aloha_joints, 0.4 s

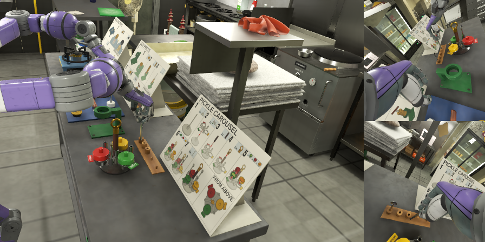R joints 128 31 -108 97 -118 74 -92, 599 -109 164, 2 0 -100, 96 -28 2, 0, tips 15 37 124, 24 52 126, 7 53 125, -10 40 61. L joints 128 62 -100 97 107 -56 -16, 538 222 202, 0 -1 -100, -66 75 -1, 33, tips 15 -23 124, 24 -70 125, 6 -70 125, -10 -40 66. Torso joints 452. Base. Camera 250 -1068 748, 41 77 -49, 90 -42 11
[2.227, 1.075, -1.742, 1.698, 1.864, -0.969, -0.287, 0.34, 0.015, -0.023, 0.124, 0.024, -0.070, 0.125, 0.006, -0.070, 0.125, -0.010, -0.040, 0.066, 2.230, 0.546, -1.879, 1.685, -2.059, 1.292, -1.601, 0.00, 0.015, 0.037, 0.124, 0.024, 0.052, 0.126, 0.007, 0.053, 0.125, -0.010, 0.040, 0.061, 0.452, 0.000, 0.000, 0.000]

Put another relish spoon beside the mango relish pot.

[2.227, 1.075, -1.742, 1.698, 1.864, -0.969, -0.286, 0.34, 0.015, -0.022, 0.124, 0.024, -0.071, 0.125, 0.006, -0.070, 0.125, -0.010, -0.040, 0.066, 2.303, 0.595, -1.862, 1.778, -1.990, 1.533, -1.362, 0.00, 0.016, 0.041, 0.123, 0.023, 0.049, 0.125, 0.006, 0.051, 0.124, -0.010, 0.040, 0.062, 0.452, 0.000, 0.000, 0.000]
